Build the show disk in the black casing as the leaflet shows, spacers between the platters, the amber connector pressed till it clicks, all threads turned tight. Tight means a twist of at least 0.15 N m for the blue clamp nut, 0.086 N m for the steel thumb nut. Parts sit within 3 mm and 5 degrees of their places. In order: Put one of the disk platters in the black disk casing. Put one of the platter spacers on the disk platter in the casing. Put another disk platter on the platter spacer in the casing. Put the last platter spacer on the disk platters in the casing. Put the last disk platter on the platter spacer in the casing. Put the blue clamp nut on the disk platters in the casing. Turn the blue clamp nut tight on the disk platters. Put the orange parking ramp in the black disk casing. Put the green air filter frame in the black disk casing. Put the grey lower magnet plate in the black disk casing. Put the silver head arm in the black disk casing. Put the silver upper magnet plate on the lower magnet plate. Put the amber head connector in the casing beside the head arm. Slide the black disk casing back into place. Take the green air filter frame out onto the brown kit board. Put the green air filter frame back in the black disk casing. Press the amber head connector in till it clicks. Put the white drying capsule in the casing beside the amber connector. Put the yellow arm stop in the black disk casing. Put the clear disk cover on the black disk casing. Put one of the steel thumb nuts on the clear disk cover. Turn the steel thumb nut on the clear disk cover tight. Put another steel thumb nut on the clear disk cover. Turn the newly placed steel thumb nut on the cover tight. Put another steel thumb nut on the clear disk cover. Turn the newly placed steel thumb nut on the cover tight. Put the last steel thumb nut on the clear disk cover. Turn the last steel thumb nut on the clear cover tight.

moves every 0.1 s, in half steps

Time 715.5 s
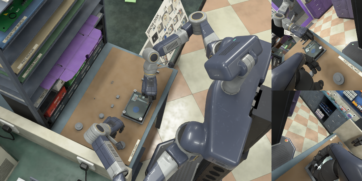C561 R530854435500600500503500400008t516535624i524555625m506561626r490541557l478542552e586793508 L486840379500600500442500418024t515473624i524434625m507434625r490460566l479461560e503780292

R497500499501428502500t500494500i501510500m500505500r500500502l501499502e425490480
R499500498502412499500t499495500i500511500l501498503
R499498498502408499500i500510500r500499506l500500503
R501498497500408500500i500504500m501501500l500499504e411486455
R504500498500408500500i500499501r500500504l500499504
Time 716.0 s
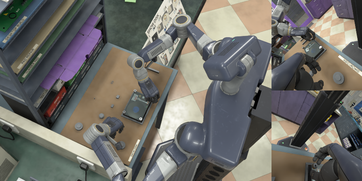C561 R529854435499600500572500431022t515529624i524567625m506566625r490540562l478540556e564791500 L485840379500600500442500418024t515473624i524434625m507434625r490460566l479461560e503780292

R504498500502414499500t500504501i500497501m500495500r500500504l501499504e428480454
R504498500502426499500i500496500m500495500
R502500499502444499500i500494500m500495500e455484466
R500500500500464500500t500505500i500494500m500495500
R503500501500478500500t499505500i500495500m500495500
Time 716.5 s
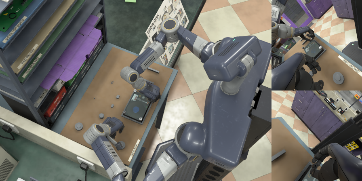C561 R529854435500600500599500485011t516534625i524561626m506560625r490540566l479539559e551786490 L486840379500600500442500418024t515473624i524434625m507434625r490460566l479461560e503780292

R504500500500488500500t499505500i500494500m500495500
Rt499501500i500494500m500500499
R503500501500504500500i500494499m500501499
R503500501500516500500t500511497i499496498m500495498r500500499
R503500501500532500500t501519494i498494497m499491497r500500497l500500497
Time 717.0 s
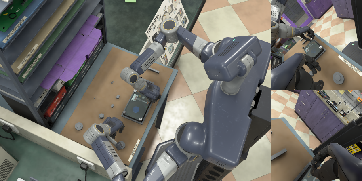C561 R529853435500600500599500486007t515535625i525556626m506558625r490540566l479539559e551787490 L486840379500600500442500418024t515473624i524434625m507434625r490460566l479461560e503780292

R503500501500554500500t502519493m499491497e532508527
R503500501500574500500i498493498r500500497l501500497
R504500500498588501500t503517494i498493497r500500497l501501498e567518546
R504500500498592501500t505517494i498493497m500490496r500500497l501501498
R502500499500592500500t507520493i498493497m500488494r500500497l500500498e584516543
